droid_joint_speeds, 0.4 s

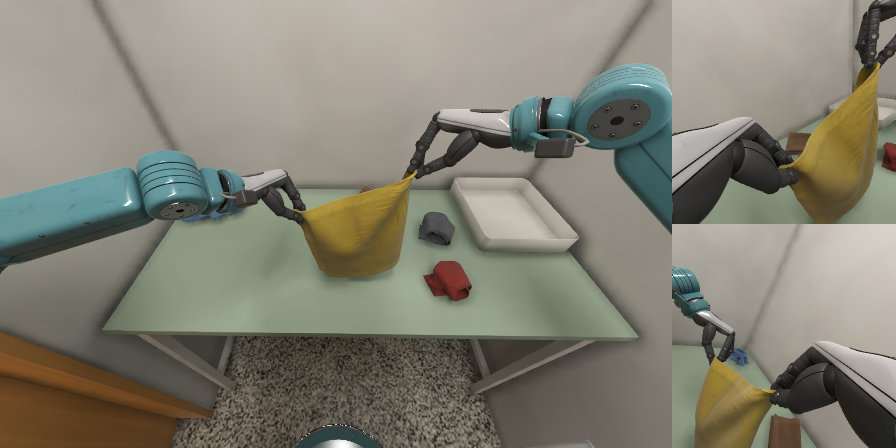R joints 59 58 -30 121 82 -62 25, 486 -178 1136, 13 44 -89, 82 46 35, 0, tips 16 41 124, 22 52 126, 6 42 122. L joints 85 44 -81 117 55 -47 73, 501 34 1035, -2 -52 -86, -95 29 -15, 0, tips 15 -37 125, 21 -49 125, 6 -49 125. Torso joints 309. Base. Head -5 46. Camera 148 -7 1366, 69 -6 -72, -9 -100 0

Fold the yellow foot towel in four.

[-0.15, 0.11, -0.02, 0.22, -0.31, -0.02, 0.63, 1.00, 0.000, 0.000, 0.000, 0.000, 0.000, 0.000, 0.000, 0.000, 0.000, 0.19, -0.06, 0.00, 0.22, -0.17, -0.55, 0.19, 1.00, 0.000, 0.000, 0.000, 0.000, 0.000, 0.000, 0.000, 0.000, 0.000, 0.000, 0.000, 0.000, 0.000, 0.00, 0.00]
